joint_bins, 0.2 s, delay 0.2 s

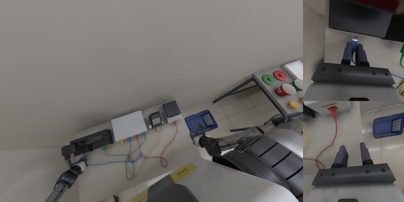R joints -26 67 -63 131 -29 -64 103, 95 -314 161, 42 -7 -91, -16 -99 0, 36. L joints 6 65 -63 84 21 -14 51, 328 488 58, 45 -8 -89, -15 -99 1, 15. Torso joints 653. Camera 209 -26 926, 32 -17 -93, -47 -88 0

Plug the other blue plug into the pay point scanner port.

128 128 128 128 128 128 128 97 135 128 122 126 133 128 125 1 128
